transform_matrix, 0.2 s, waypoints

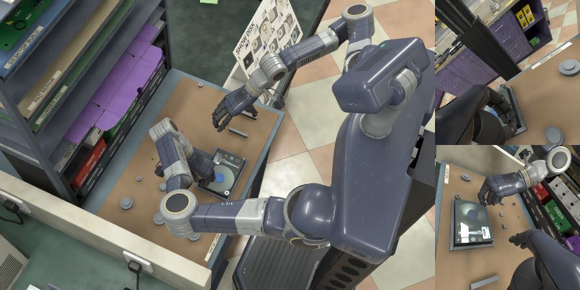R 398 -152 985, 0 0 -100, 64 76 0, 96, tips 15 -18 120, 21 111 122, 4 112 122, -12 113 119, -28 108 99. L 424 66 931, 0 0 -100, 100 9 0, 6, tips 16 -36 124, 23 -57 125, 6 -56 125, -9 -41 58, -21 -40 52. Base. Camera 129 654 2359, 18 -45 -88, -91 -42 3
right matrix: -0.764 0.645 -0.001 0.398 0.645 0.764 0.002 -0.152 0.002 0.000 -1.000 0.985; gripper: 0.096; thumb: 0.015 -0.018 0.120; index: 0.021 0.111 0.122; middle: 0.004 0.112 0.122; ring: -0.012 0.113 0.119; little: -0.028 0.108 0.099
left matrix: -0.093 0.996 0.002 0.424 0.996 0.093 0.001 0.066 0.001 0.002 -1.000 0.931; gripper: 0.006; thumb: 0.016 -0.036 0.124; index: 0.023 -0.057 0.125; middle: 0.006 -0.056 0.125; ring: -0.009 -0.041 0.058; little: -0.021 -0.040 0.052
base: 0.000 0.000 0.000

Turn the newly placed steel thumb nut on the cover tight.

right matrix: -0.764 0.645 -0.001 0.398 0.645 0.764 0.002 -0.152 0.002 0.001 -1.000 0.985; index: 0.021 0.114 0.120; little: -0.029 0.110 0.098
left matrix: 0.312 0.950 0.003 0.423 0.950 -0.312 0.010 0.067 0.011 0.000 -1.000 0.931; gripper: 0.000; thumb: 0.016 -0.048 0.120; index: 0.023 -0.052 0.123; middle: 0.006 -0.052 0.123; ring: -0.010 -0.041 0.057
